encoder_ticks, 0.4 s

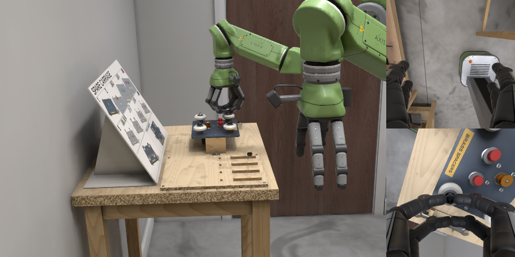R joints 23 13 23 75 123 144 73, 509 -379 902, 0 0 -100, 89 45 0, 8, tips 19 -12 131, 18 12 131, -18 6 128, -18 -6 128. L joints 29 -36 90 64 73 -162 134, 385 363 1009, 0 0 -100, 0 -100 0, 126, tips 18 74 147, 18 -74 147, -18 -74 147, -18 74 147. Torso joints 771. Base. Camera 584 1164 1336, 2 -95 -30, -100 -1 -5
2310,2196,2308,2903,3451,3685,2882,8,19,-12,131,18,12,131,-18,6,128,-18,-6,128,2374,1640,3072,2772,2876,201,3573,126,18,74,147,18,-74,147,-18,-74,147,-18,74,147,771,0,0,2048

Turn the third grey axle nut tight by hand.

2319,2198,2245,2988,3403,3742,3419,0,19,-7,128,18,4,127,-18,4,127,-18,-4,126,2374,1640,3072,2772,2876,201,3574,126,18,74,147,18,-74,147,-18,-74,147,-18,74,147,771,0,0,2048
